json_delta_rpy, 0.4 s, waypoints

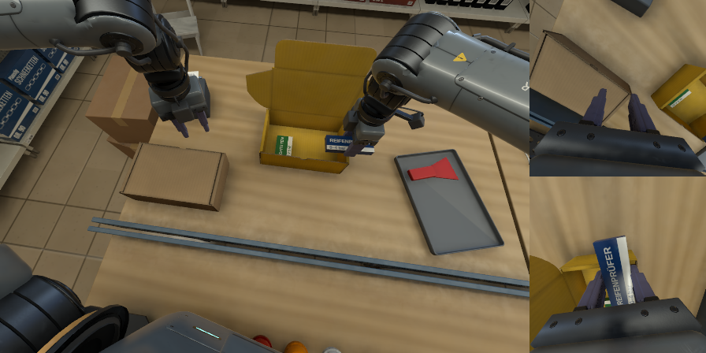R 557 -99 979, 0 0 -100, -96 -27 0, 44. L 430 279 1040, -1 -1 -100, 64 -77 0, 40. Base. Camera 213 19 1466, 34 12 -93, 34 -94 0

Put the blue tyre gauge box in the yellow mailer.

{"right": {"position": {"x": 20.5, "y": 81.7, "z": -5.9}, "rotation": {"roll": 0.1, "pitch": -0.2, "yaw": -3.4}, "grip": 0.45}, "left": {"position": {"x": -0.2, "y": 0.1, "z": -0.1}, "rotation": {"roll": -0.1, "pitch": 0.0, "yaw": 0.0}}, "base": {"forward": 0.0, "left": 0.1, "turn_left": 0.0}}
